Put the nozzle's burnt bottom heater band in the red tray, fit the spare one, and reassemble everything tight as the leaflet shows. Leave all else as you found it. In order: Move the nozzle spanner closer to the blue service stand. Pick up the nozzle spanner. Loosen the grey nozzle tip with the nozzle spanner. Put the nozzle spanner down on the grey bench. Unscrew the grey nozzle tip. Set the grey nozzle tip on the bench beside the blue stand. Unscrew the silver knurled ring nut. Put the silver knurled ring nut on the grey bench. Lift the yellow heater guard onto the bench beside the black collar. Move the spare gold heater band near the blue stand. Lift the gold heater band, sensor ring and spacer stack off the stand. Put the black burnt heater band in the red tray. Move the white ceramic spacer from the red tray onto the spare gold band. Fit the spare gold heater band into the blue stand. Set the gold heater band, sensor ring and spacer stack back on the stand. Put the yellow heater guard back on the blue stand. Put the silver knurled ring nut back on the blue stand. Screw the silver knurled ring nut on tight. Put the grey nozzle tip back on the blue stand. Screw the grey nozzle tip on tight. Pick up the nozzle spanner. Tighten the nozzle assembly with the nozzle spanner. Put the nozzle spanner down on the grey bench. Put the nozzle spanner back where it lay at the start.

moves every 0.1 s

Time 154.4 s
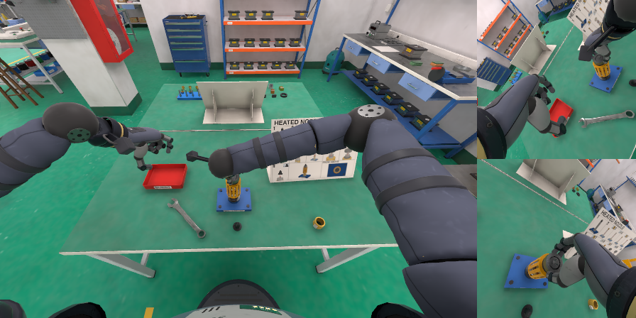C548 R491627342500600500521500598040t515519624i524574625m506574625r490541556l478541551e561554317 L437596334500600500450500413038t515490614i515417615m507456574r490460566l479461560e365570265 E500548

R501500500500446500500
R501500500500446500500m500487496r500502500e541487490
R500500500500447500500
R500500500500450501500e527483490
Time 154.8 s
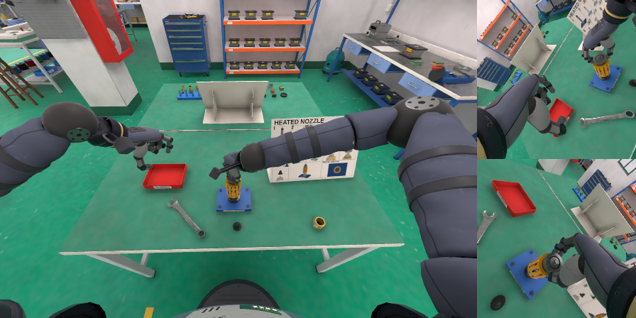C548 R491627341501600500446500584040t516520624i524574625m507574625r490543556l478542551e577548313 L437595334500600500451500413038t515490614i515417615m507456574r490460566l479461560e364570264 E500548

R500500500499455501500
R500500500500465501500e502476496
R500500499500475501500e493474498
R500500499500480500500
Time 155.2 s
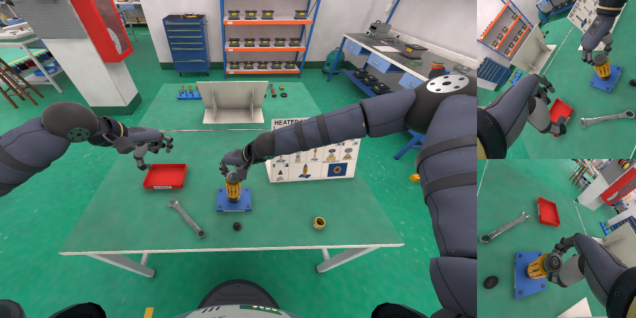C548 R492627341500600500414500550040t515520624i524575625m507574625r490543556l478542551e579538311 L437595334500600500451500413038t515490614i515417615m507456574r490460566l479461560e365570264 E500548

R500500500500481500500
R500500501500481500500e505512501
R500500500500478500500e519540501
R500500500500474501500e523555499
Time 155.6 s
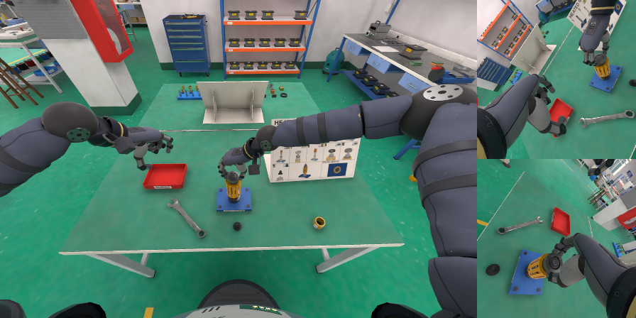C548 R492627342500600500403500522040t515520624i524574625m507574625r490543556l478542551e581542311 L437595334500600500450500413038t515490614i515417615m507456574r490460566l479461560e365570265 E500548

R500500500500471501500e513557499 Le500500500
R500500500500468500500e501553499
R500500500500460500500
R500500500500452500500
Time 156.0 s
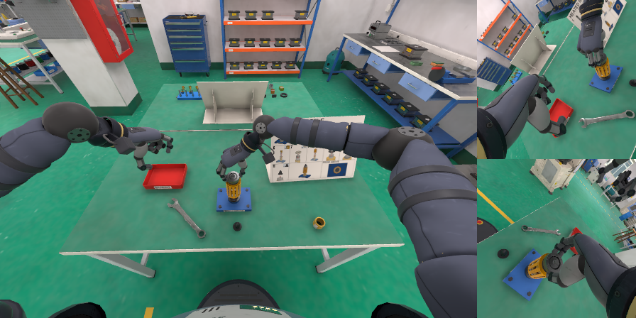C548 R492627342500600500405500470040t515520624i524575625m507574625r490543556l478542551e581563311 L437596334500600501450500413038t515490614i515417615m507456574r490460566l479461560e365570265 E500548

R500500500500447500500
R500500500500446500500
R500500500500446500500e444501509
R500500499500446500500
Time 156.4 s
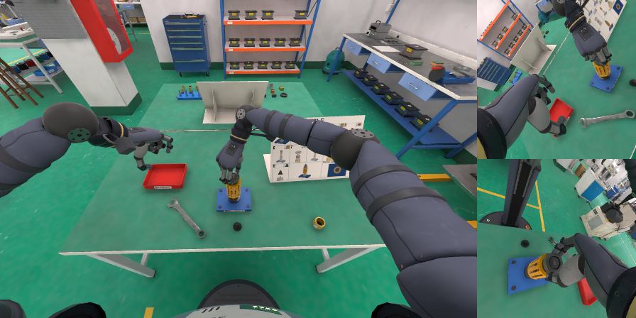C548 R491627342499600499454499411040t515520624i524574625m507574625r490543556l478542551e561568315 L437596334500600500451500413038t515490614i515417615m507456574r490460566l479461560e365570264 E500548

R501500499501446499500e443494503
R501500500501446499500
R501500500501446499500e453490497
R501500500501450499500t501524494i498488498m500490497
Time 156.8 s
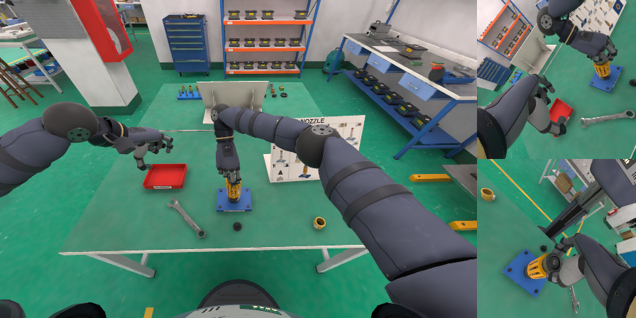C548 R491626341499600499529500404040t516520624i524574625m507574625r490543556l478542551e540565315 L437595334500600500450500413038t515490614i515417615m507456574r490460566l479461560e365570264 E500548

R501500500501468498500t500508498i499496499m500497499
Rt500499500i500501500m500501500
Rt499498500i500502500m500502500
Rt499498500i500503500m500503500
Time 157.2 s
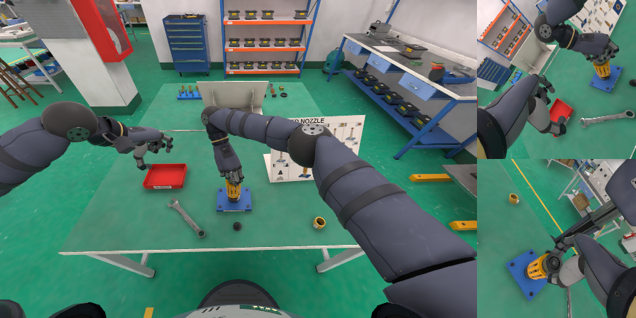C548 R492626341500600499547499412045t516516624i524576625m507576625r490543556l478542551e535563315 L437595334500600500450500413038t515490614i515417615m507456574r490460566l479461560e365570265 E500548

Rt500497500i500504500m500504500
Rt500494500i500505500m500506500r500499502l500499503
Rt500496500i500502500m500503500r500498506
Rt500498500i500501500r500499505l501498506
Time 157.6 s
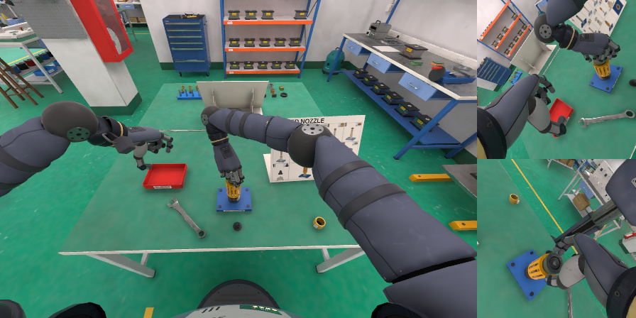C548 R492627341501600500547499412054t515512624i524581625m507581625r490541560l478541553e535563315 L437595334500600500450500413038t515490614i515417615m507456574r490460566l479461560e365570265 E500548

Rt500501500l500499503
R500500500500503500500r500500502
R500500500500521500500r500500502l500500502
R500500500500541500500r500500502e526505503
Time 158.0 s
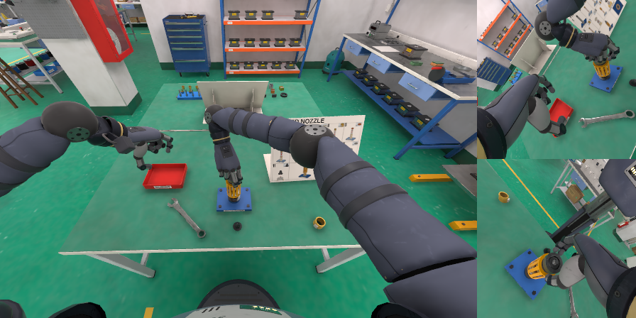C548 R492626342501600500528500404053t515513624i524581625m507581625r490541563l478539557e537564315 L437595334500600500451500413038t515490614i515417615m507456574r490460566l479461560e365570265 E500548

R502500500500552500500r500500502
R502500500500554501500l501500502e550506504
R502500500500554501500r500499501
R501499500500554501500r500499501e559504496
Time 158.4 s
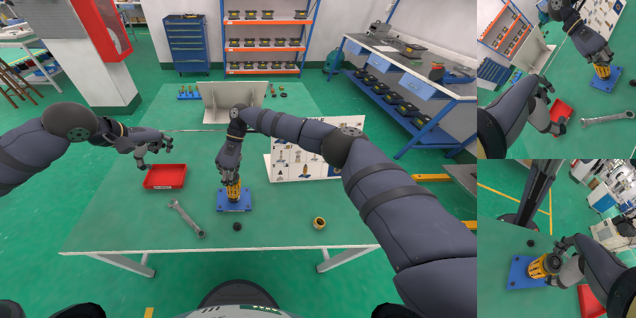C548 R492627342501600500452500412053t515513624i524581625m507581625r490541565l479539559e555567316 L437595334500600500450500413038t515490614i515417615m507456574r490460566l479461560e364570264 E500548

R500500499500554501500r500499501
R500499499500553501500e554498490
R501500499500552501500
R501499500500551501500e541483489
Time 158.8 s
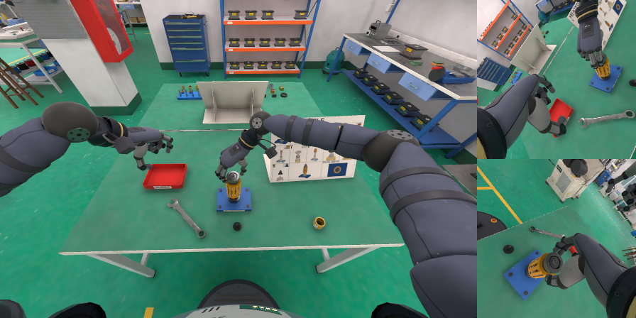C548 R492627342501600500404501471053t515513624i524581625m507581625r490540566l479539559e578566312 L437595334500600500450500413038t515490614i515417615m507456574r490460566l479461560e364570264 E500548

R500500499500544501500e527474493
R499499500501536501500
R499500499501531501500
R500500499500530501500
